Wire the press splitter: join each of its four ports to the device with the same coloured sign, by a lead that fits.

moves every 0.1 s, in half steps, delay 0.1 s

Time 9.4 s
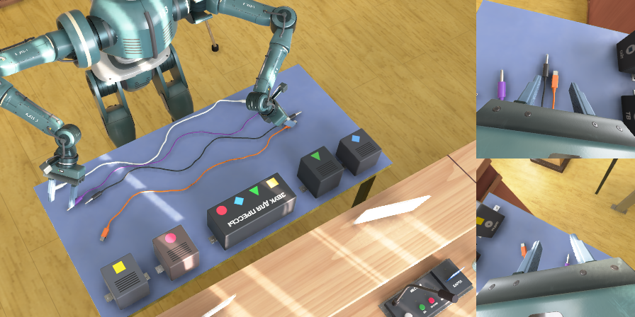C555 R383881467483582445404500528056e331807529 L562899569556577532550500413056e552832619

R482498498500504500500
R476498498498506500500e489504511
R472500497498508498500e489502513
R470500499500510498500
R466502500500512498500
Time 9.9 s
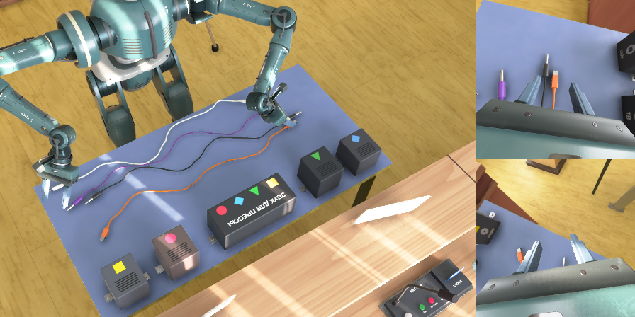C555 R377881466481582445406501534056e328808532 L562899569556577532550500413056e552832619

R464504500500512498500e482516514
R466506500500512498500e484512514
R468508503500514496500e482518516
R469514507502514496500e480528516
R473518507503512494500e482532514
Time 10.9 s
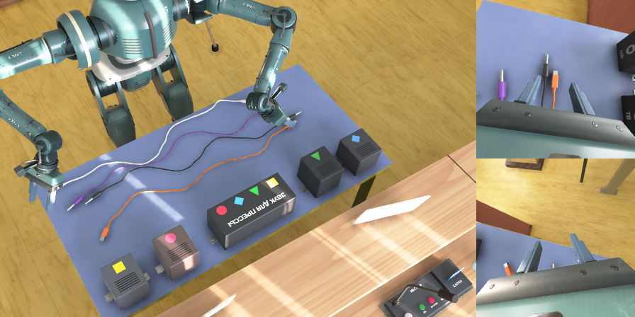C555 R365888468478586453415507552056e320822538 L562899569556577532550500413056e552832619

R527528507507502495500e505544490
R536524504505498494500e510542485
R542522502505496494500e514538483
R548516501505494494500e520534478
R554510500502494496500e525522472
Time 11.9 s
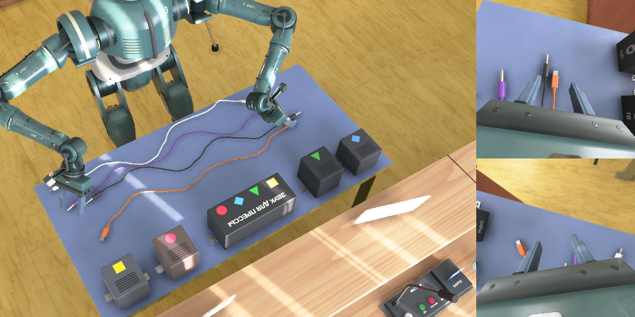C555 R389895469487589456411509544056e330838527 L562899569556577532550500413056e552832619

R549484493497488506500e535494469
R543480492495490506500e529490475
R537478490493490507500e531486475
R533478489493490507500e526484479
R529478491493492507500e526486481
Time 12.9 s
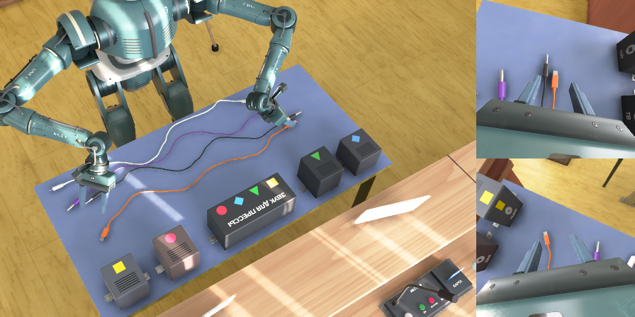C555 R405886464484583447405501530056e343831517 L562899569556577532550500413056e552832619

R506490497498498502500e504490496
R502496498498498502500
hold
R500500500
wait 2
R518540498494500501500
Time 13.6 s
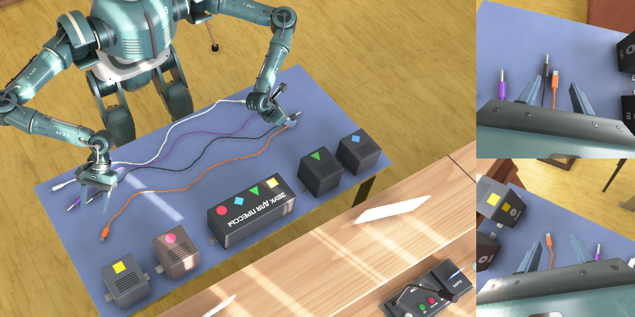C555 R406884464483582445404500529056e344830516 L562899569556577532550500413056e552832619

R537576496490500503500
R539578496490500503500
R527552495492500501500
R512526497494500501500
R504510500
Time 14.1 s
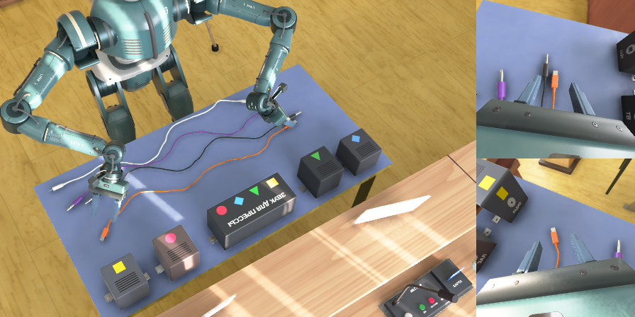C555 R413897463482577440404500529056e352835512 L562899569556577532550500413056e552832619

hold
hold
R500500500
R500502498500500500472 L502502500500498500465
R497506490500498500500 L506506503500496500500
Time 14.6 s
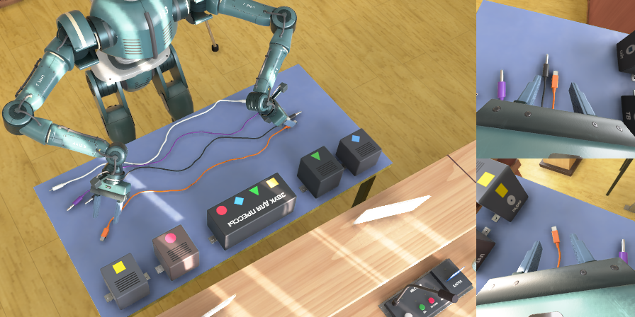C555 R413899463481577439404500529056e353836512 L562899569556577532550500413056e552832619

R494514479 L512514505500492500500
R492524477500496500500 L512524505500488500500
R496532481 L510532505500488500500
R497536490 L506536503500492500500
R498536496 L504536502
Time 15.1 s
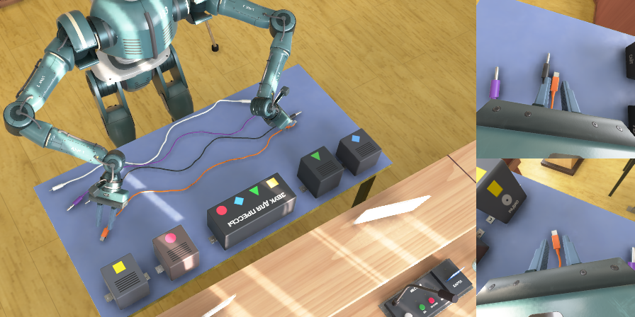C555 R412904458482577438404500527028e353838512 L565905571553577537557500418021e552835618

R500532500 L502530500
R500522500 L500522500
R500512500 L500512500
hold
hold
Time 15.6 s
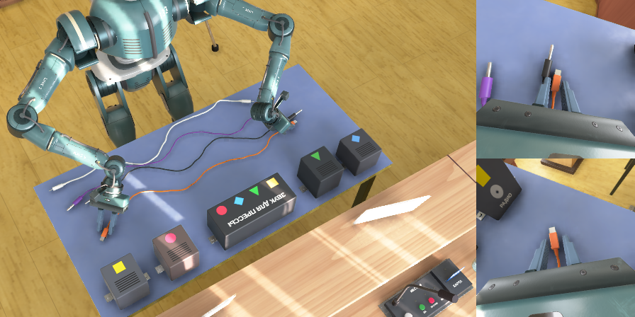C555 R412910458483576438404500527028e355840512 L565909571553576537558500418021e551838617

hold
R502504498
R502508498
hold
hold
R500508498502498500472 L500510500500500502479
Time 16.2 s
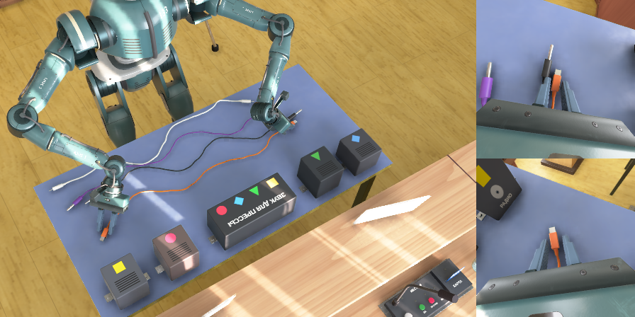C555 R412910458483576438404500527028e355841512 L565909571553576537558500418021e551838617

hold
R498508500
R492508501502502502500 L500504502
R494504501 L500502502
R502488504502498502500 L504486502500506500500
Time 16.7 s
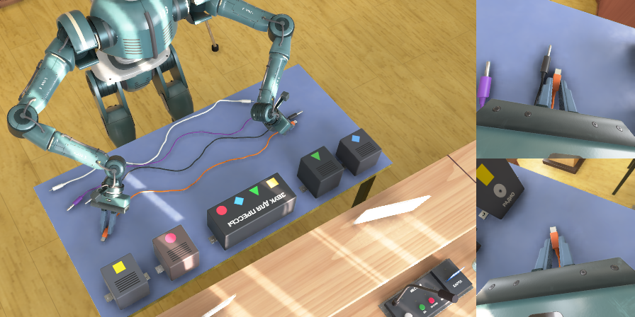C555 R413910458484576438403501526014e355841512 L565910570553577537558500418014e551838617

R515470510502494502500 L508466501500514500500
R538452518500486500500e507478495 L518452498500530500500
R557452528500478500500 L524452499500544500500
R574458538500474500500 L532458497500550500500
R588466545500472500500 L537464496500550500500
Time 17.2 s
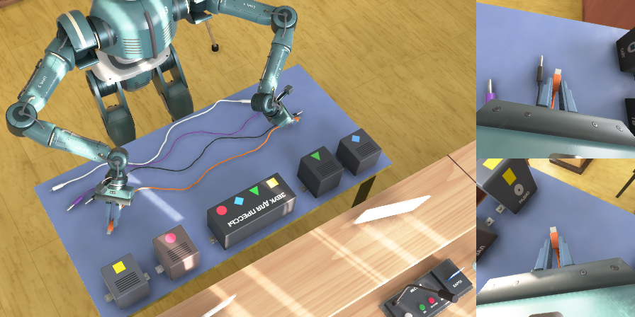C555 R419902461489577437401500517014e356837511 L568902570559577526540500408014e554833623

R601472551500472500500 L543474494500550500500e514472562
R609478554500472500500 L545480495500552500500
R613484554500474500500 L547486495500552500500
R615490554500474498500e582502488 L547492493500550500500
R617496554500474498500e589498491 L549496491500548500500
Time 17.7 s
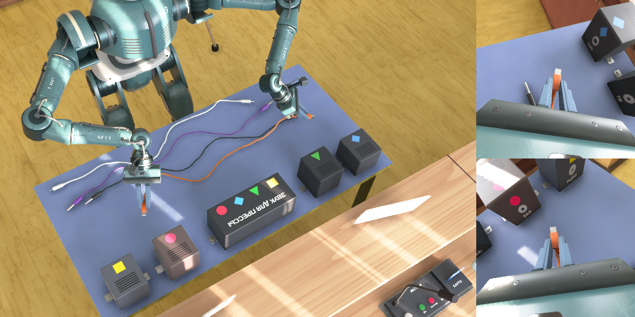C555 R445895474505577436400500492014e370837507 L579895569564576497495500400014e557827639

R619500553498474498500e593504498 L549498489500548500500
R619502551498474500500 L551504489500548500500
R620504547500474500500 L552504485500550500500
R614510542500474500500 L550512483500552502500
R611512536500472498500 L550512479500552502500
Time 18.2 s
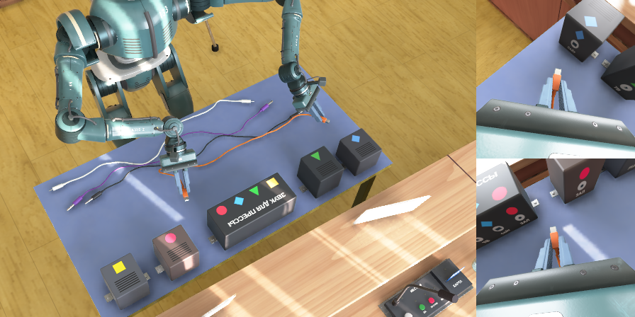C555 R477895488520576439405500469014e394838507 L592895566557576470453500412014e557826652

R602512525500472498500 L547514477500552500500
R591512516500474498500 L541514474500550500500
R568510507500478500500 L533512477500542500500
R542508500500484500500 L522506482498530500500
R518504498 L509502489500516498500
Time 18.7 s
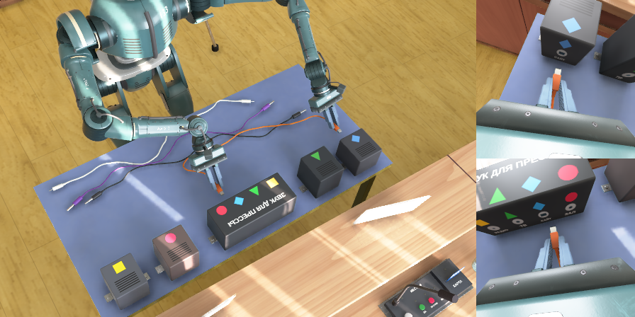C555 R503899494534577445415500447014e412841513 L604899560537577447419500442014e557827651

L502500496500506498500
hold
hold
hold
hold
R510506485 L510506485
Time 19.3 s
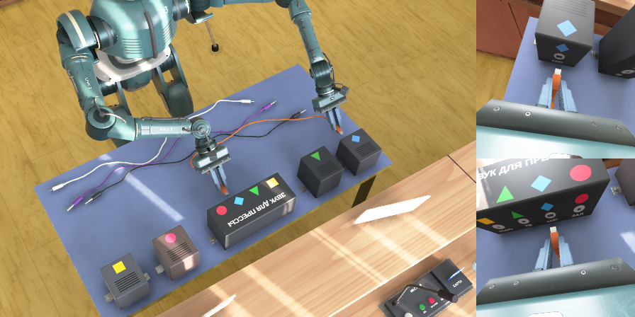C555 R504899494535576446416501446014e412841513 L605899559535576446416500446014e557827651

R521512472 L519510472
R523512470 L521508468
R516506478498500500500 L516504478
R512500483 L512500483500500500500
R510500485 L510500485
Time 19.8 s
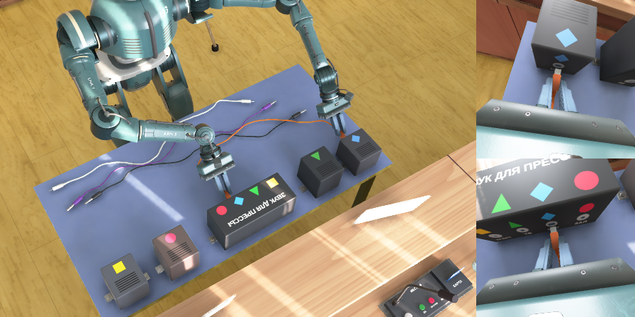C555 R508901488535576446416500446014e415842515 L609900554535576446416500446014e557829644

R509500487 L510500485
R507498487 L507498487e500498482
R503498490 L505498492e501496486
R501498494e502492498
Re502494500
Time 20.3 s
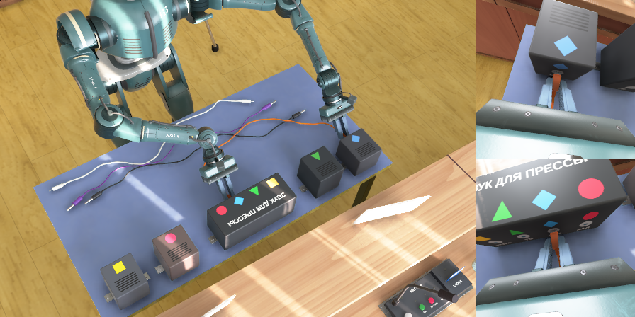C555 R510901486535576446416500446014e417843516 L611900551535577446416500446014e557829640

hold
hold
R505498486 L507500487
R512498477498502498500 L513500475498502500500
R517500470496502498500 L513500467496502498500e496538483
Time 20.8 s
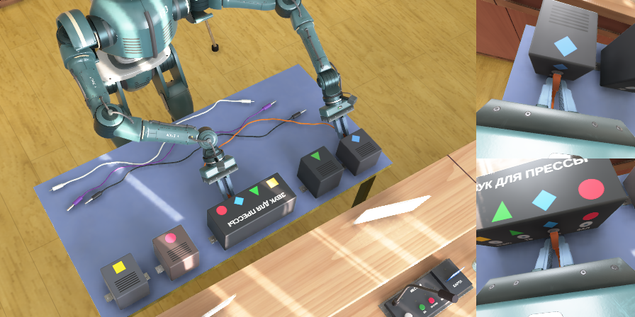C555 R510901485535577446416501445014e418842516 L611900550535577446416500446014e557829639

R520500466494500497500 L517500468494500495500e497556488
R520500466 L519502468e495542493
hold
L519502470
hold
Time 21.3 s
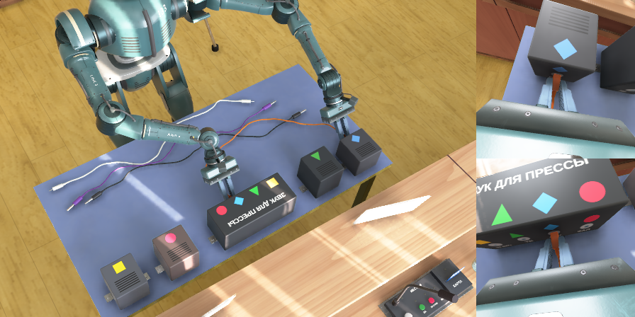C555 R511901485534577446416500446014e420843517 L612900550535577447416500446014e556836639

R517500468 L519502472
R508500483 L510502485496502498500
R498500496496500496500 L500500498498502500500
R496498500498500498500 L498500500
L498500500
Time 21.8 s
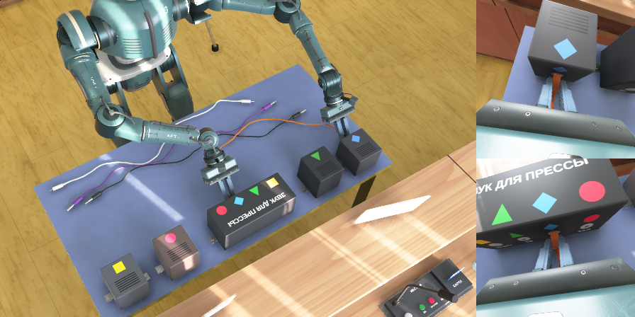C555 R511901485536576446416501446014e418843516 L612900550534577446416500446014e557836641

R498498498
L498500498
R498498498500500500514 L498500498500500500514
hold
hold
R500502502
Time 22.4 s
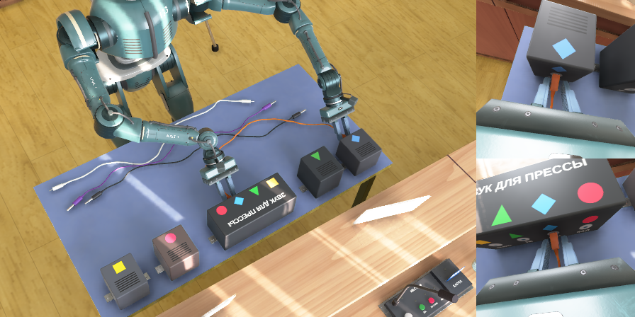C555 R510901484536576446416501446028e418842516 L611900550534577446416500446028e556836641

R498500504 L500498504
R485486508500504500500 L493484511500496500500
R466470515500512500528 L484470520500488500528
R442464518500526500500 L473466529500472500500
R420470516500540500500 L464470534502458500500
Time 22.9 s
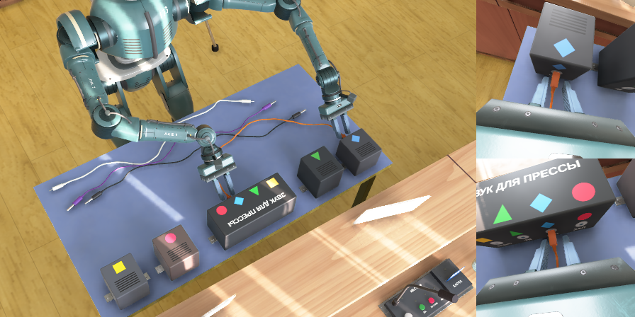C555 R507898486534576445414501449028e415841514 L610897552536577447418500443032e557834645

R398478512500546500500e458482480 L460476536500450500500
R382484512500548500500 L456482536500448500500
R370490509500548500500 L454488537500450498500
R368494508500546500500 L452490535500452498500
R367500506502544502500 L452496535500454500500e501494492
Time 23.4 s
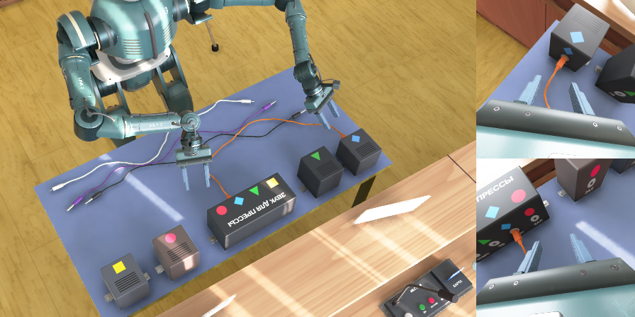C555 R480892490511576436401501485056e403838509 L599892561555577466447500415056e557831651

R367502506502542502500 L450500535500456500500
R367506504502542500500 L450504533500456500500
R367510504500542500500 L450510533500456500500
R367512504500542502500 L451510531500456500500
R367514504502542502500 L450512533500456500500
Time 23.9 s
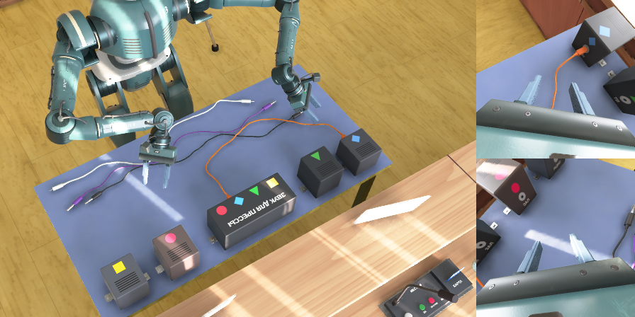C555 R446893491487576437402501522056e382839507 L586892570564576490485500401056e557831648

R369516506502544500500 L450514533500454502500
R371518505502548500500 L453518531500450500500
R383522506500548502500 L457520530502450500500
R399522506500546502500 L461522526502450500500e496514461
R429518505500538500500 L474518519500460500500e496506465
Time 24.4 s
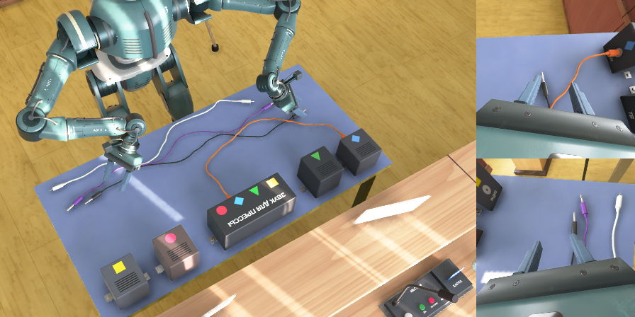C555 R413897493463576447419501558056e361841510 L573896579562577517527500404056e556835639

R458512502502528500500 L483514510500472500500e496508477
R482506502 L493506505500486500500
R494502501500504500500
hold
hold
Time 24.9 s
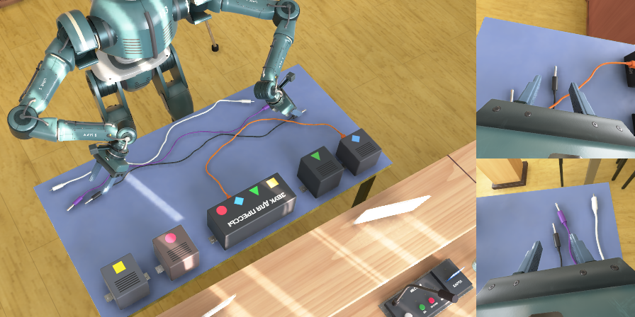C555 R402900493453577456433500574056e355842512 L569899582556577531548500412056e556837634

R495516491500500502472 L508516501500490500472
R488532485502498502500 L514532503500480500500
R487544487 L512544503500482500500
R493546493 L506546501498490500500
R498538500 L500540502
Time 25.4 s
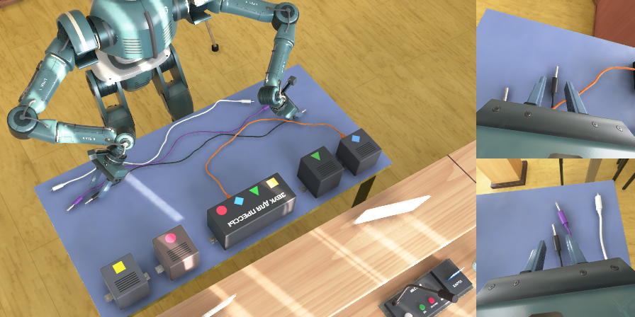C555 R400905491452577457432499573035e354843513 L571904582553577536556500417032e555839632

R500526500e506504499 L500526500500498500500
L500512500
R500508500
hold
hold
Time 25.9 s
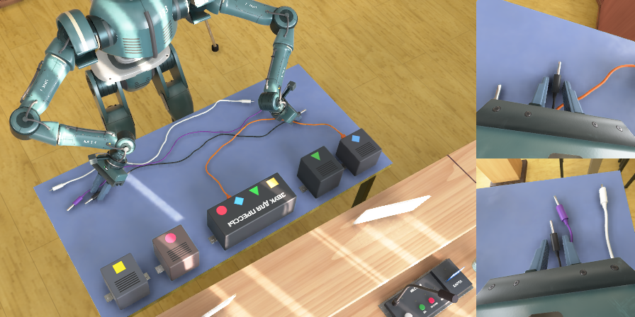C555 R400910491452576456432500573027e355845513 L571910582553577537558500419028e554842631

L500506500
L500510498
hold
hold
R500508500502498500473 L500510500500500502473
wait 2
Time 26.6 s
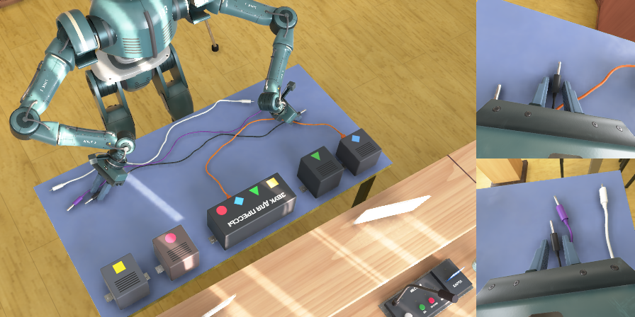C555 R400910491453576455432501573019e356845513 L571910582553576537558499419024e554842630

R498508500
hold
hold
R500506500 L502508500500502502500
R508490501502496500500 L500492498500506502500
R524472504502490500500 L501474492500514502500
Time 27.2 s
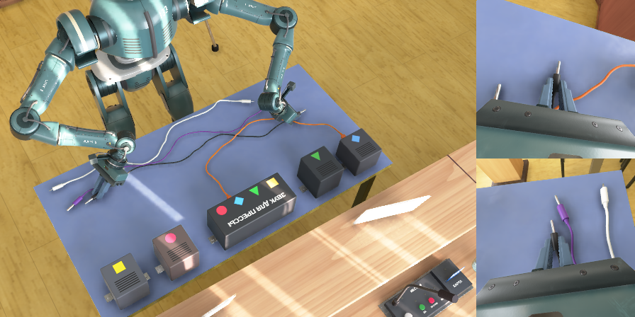C555 R401910491453576455431500573013e356845513 L571910582553577537558500418013e554842630

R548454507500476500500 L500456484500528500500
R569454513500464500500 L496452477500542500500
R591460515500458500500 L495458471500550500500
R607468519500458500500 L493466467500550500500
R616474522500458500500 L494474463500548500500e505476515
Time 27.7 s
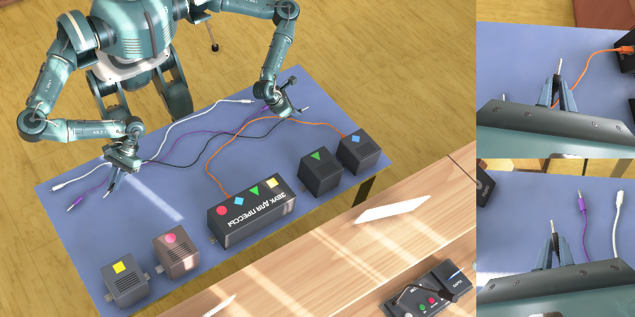C555 R417900494467576445414500552014e362843510 L570900577562577518528500404015e556837635

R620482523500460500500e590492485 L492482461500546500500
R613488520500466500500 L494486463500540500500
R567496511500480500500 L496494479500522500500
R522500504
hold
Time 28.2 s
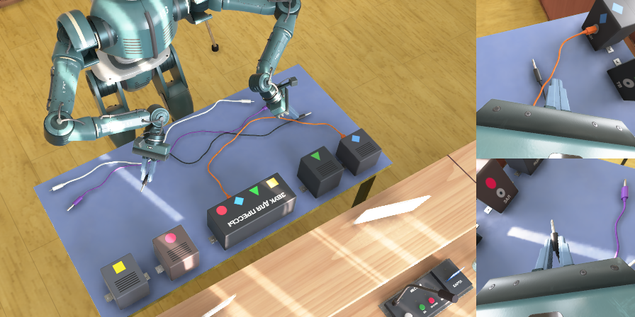C555 R442896498482576438404499527013e382842507 L569896569564577498497500400000e556833638

R500500500 L500500500500498500540
L503502506500492500540
L507504513500482500540
L510508521500468500540
L511510527500460500536
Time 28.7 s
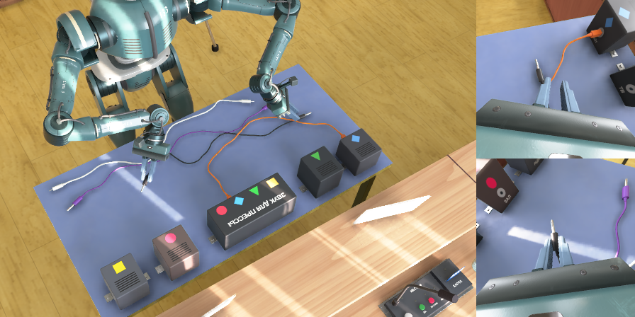C555 R442896498483576438404500526013e382842507 L570897571564577506510500401029e556834636

L511512531500456500500
L511510529500456500500
L509508525500462500500
L508506517500474500500
L503504508500486500500
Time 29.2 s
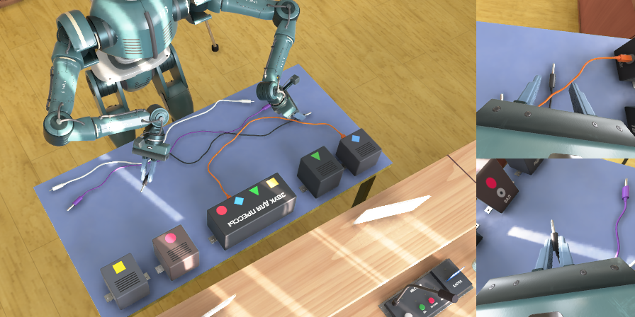C555 R442896498483576438404500527013e382842507 L573899578558577526542500409056e556836634

hold
hold
L507516507502498500472
L515532512502494500500
L515544510
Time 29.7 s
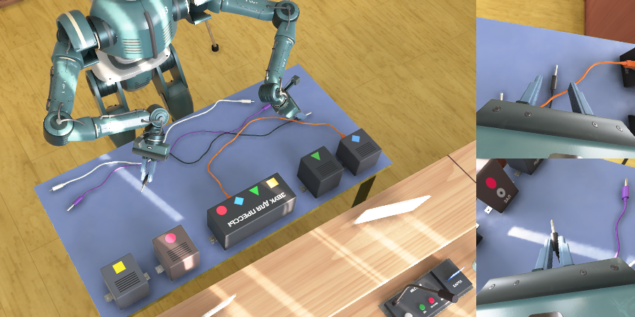C555 R442896498483576438404500527013e382842507 L574901579557577530546501411047e555837633

L508546505
L502538502500498498500
L500526500
hold
L500506500
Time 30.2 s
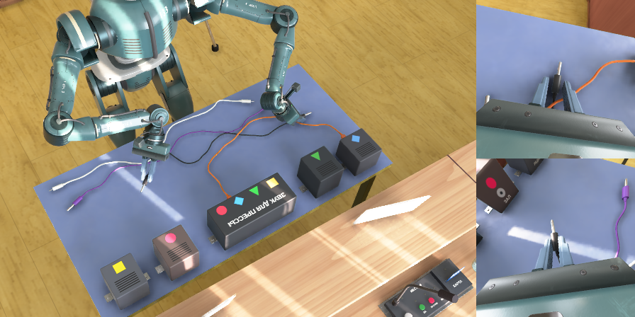C555 R441896498483576438404500527013e382842507 L575910580557576532549500413028e554842632

hold
L500506500500502502500
hold
L500506500500500502472
hold
hold
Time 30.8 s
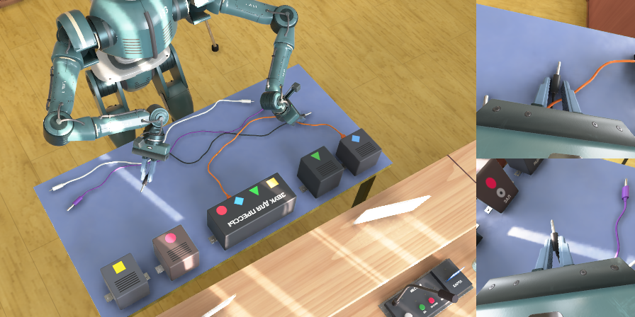C555 R441897498483576438404500527013e382842507 L576910580557576531549499413019e554842632

hold
R506500501 L498504504
R529500507500494500500 L498490502502504502500
R561498514500486500500 L496474496502510502500e505478509
R592498522500480500500 L497454486500526500500
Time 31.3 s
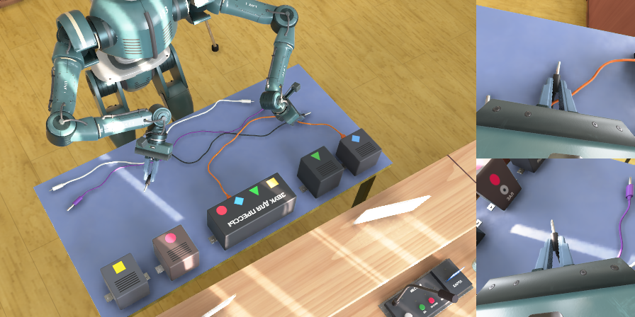C555 R445897499484577438403499524013e384842507 L575909580557576531547500412013e555841632

R612498524498474500500 L493448475500544500500
R618500524498472500500 L491454469500552500500
R614500522500470498500 L488464461500554500500
R609502517500470498500 L485474454500554500500
R603502513500470498500 L483480450500554500500
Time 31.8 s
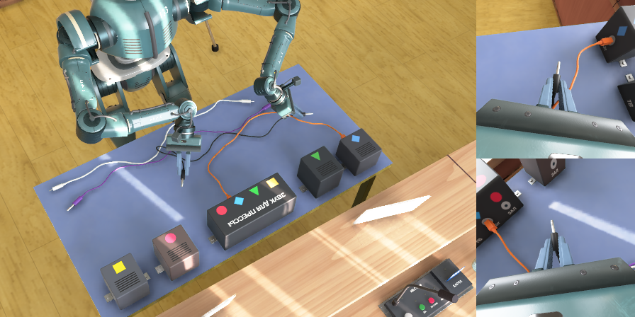C555 R474897505499576436400500500013e405843511 L573898572565576505508500400013e556835638

R595504510500472500500 L484488446500554500500
R590504507500472498500 L484494444500554500500
R584506503498470498500 L484500440500556502500
R578506500498470498500 L486504438500556502500
R571506495500470500500 L490510439500554500500e500494498
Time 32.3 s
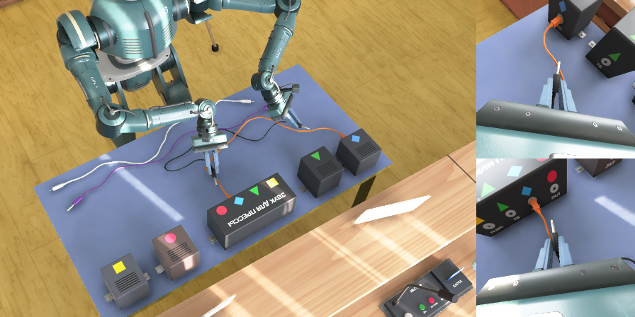C555 R498898507516576437403500475013e419842516 L569896557559576474459501409013e557833640

R565508493500472500500 L493512437498554500500
R559510490500472498500 L496514437498554502500
R553510489500472498500 L502516442500552502500
R539508488500476500500 L505514454500542500500
R525506491500484500500 L503510468498530500500
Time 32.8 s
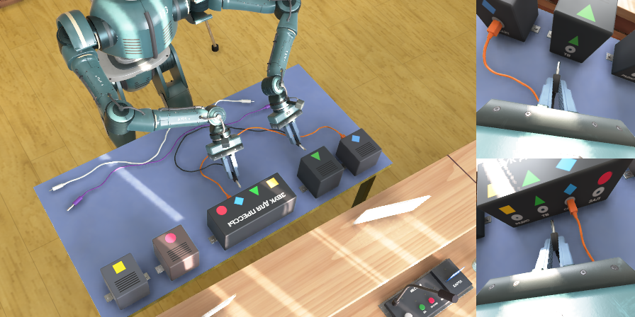C555 R514900505532576443413501451013e425843520 L568899542541576450422500437013e557832639

R511504495 L502504484498516500500
L500502496500506500500
L500500500
R500500500500500500500
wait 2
R507502491 L507502489
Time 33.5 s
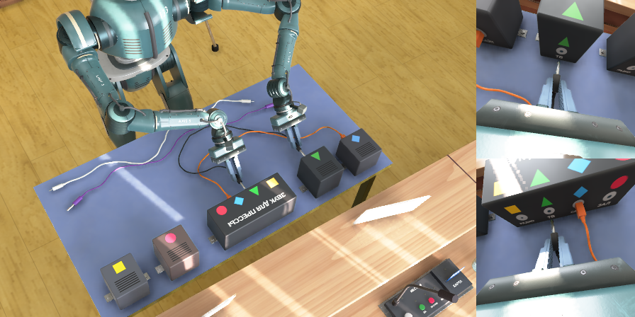C555 R516901504535576445415501447013e425843520 L569900539535576445416500446013e557832638

R516504482500498500500 L514504477
R518504478 L515504473
R514502481 L512502479
R510500485 L510500483
R507500487 L509500487
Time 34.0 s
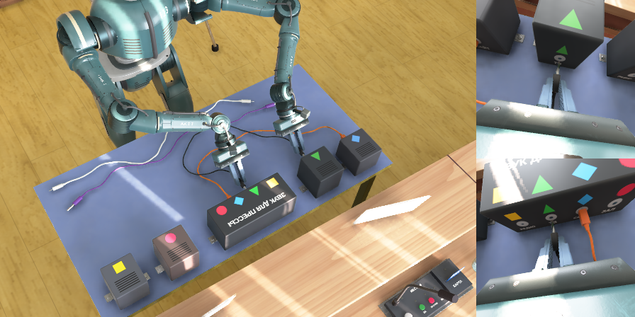C555 R519901500535576446416501446013e427843522 L571900534535576445416500446013e556833634

R507498487 L509500487
R507498489 L507500489
R505498490
L504496498498500500500
hold
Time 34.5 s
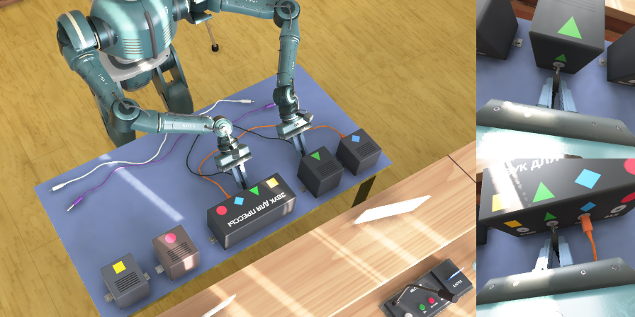C555 R521902497535576446416501446013e429844523 L573901531535576446416500446013e556833631

hold
R507498489 L509498489
R514500477 L514500477
R517500470 L519500472
R517500470 L519500470498500498500
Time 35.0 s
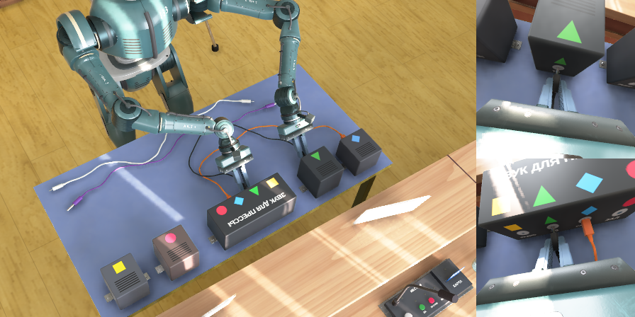C555 R523902495535577446416501446013e430844524 L575901529534576445416499446013e555833629

R519500468496500498500 L521502468496500498500
R519500468494500497500 L524502466
R519500468
R519500468 L521500472
L519500472494500495500
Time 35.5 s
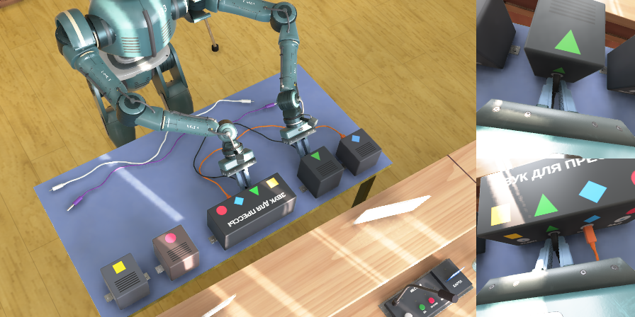C555 R524902493534577446415500447013e434844528 L576901526535576446416500446013e554834625

hold
hold
R508500483494498495500 L509500487496500500500
R500498498496498496500e486490484 L502498500498500500500
R498498500 L500498502
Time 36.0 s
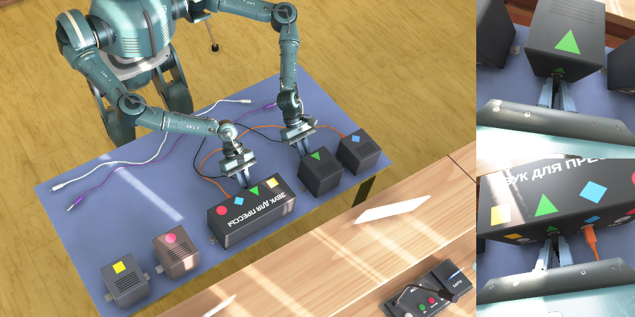C555 R524902493534577446415500447013e433844527 L576901526535576446416500446013e554834626

hold
R498498498
hold
hold
R498498500500502500515 L500498500500500500515
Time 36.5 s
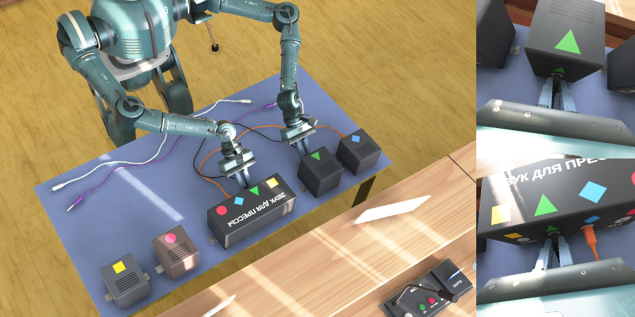C555 R524902493535576446416501446013e432843525 L576901526535576445416500446013e555834627

hold
hold
hold
R498500502 L498502504
R485482508 L493488511
